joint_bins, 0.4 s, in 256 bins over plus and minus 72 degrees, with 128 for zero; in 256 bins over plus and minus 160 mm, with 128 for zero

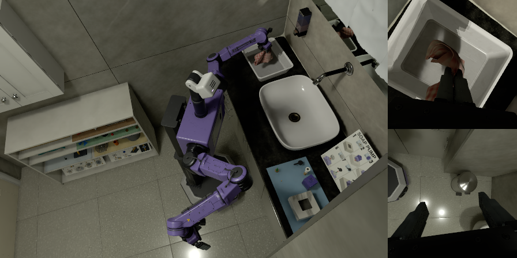R joints 117 9 -103 125 -142 125 135, 192 -570 321, 44 1 -90, 65 -70 30, 94. L joints 135 123 66 87 -91 -100 -127, 287 770 185, 21 30 -93, 83 -56 1, 7. Torso joints 798. Base. Camera 393 -696 1705, -25 43 -87, 95 27 -14

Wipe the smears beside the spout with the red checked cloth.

128 128 128 128 128 128 128 255 135 128 108 111 119 153 112 16 129 128 128 128
